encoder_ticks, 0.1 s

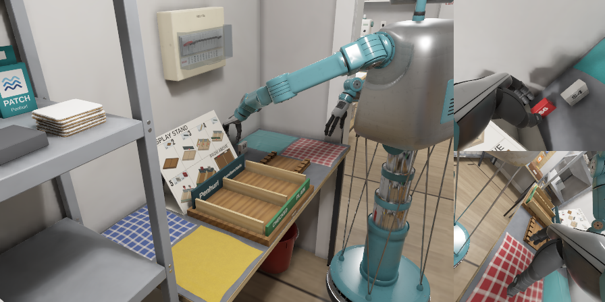R joints 33 17 -63 104 53 -68 -42, 310 46 133, 14 3 -99, -24 97 0, 96, tips 15 -12 123, 21 106 124, 4 106 125. L joints 55 53 -76 66 41 -42 60, 553 466 110, -1 0 -100, -90 -43 1, 34, tips 14 -22 124, 21 -71 126, 4 -71 125. Torso joints 442. Base. Camera -731 1231 742, 79 -45 -42, -51 -86 -4
2424,2244,1333,3234,2650,1271,1572,96,15,-12,123,21,106,124,4,106,125,2677,2652,1180,2801,2520,1574,2734,34,14,-22,124,21,-71,126,4,-71,125,442,0,0,2048

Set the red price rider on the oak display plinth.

2424,2244,1333,3233,2650,1271,1572,96,15,-12,123,21,106,124,4,106,125,2675,2592,1179,2679,2547,1629,2681,34,15,-22,124,21,-71,126,4,-71,125,442,0,0,2048
